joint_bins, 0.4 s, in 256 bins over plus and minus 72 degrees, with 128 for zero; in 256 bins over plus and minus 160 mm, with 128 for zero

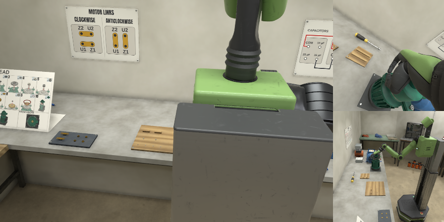R joints 37 1 91 -91 4, 644 -162 186, 0 3 -100, 100 -7 0, 32, tips 17 38 107, 18 57 109, 4 112 117, -15 109 111. Torso joints 768. Base. Camera -525 87 767, 88 10 -46, 12 -99 2

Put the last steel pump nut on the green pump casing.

128 128 128 129 129 45 128 128 128 128 128 128 128 128 128 128 128 128 128 128 128 128
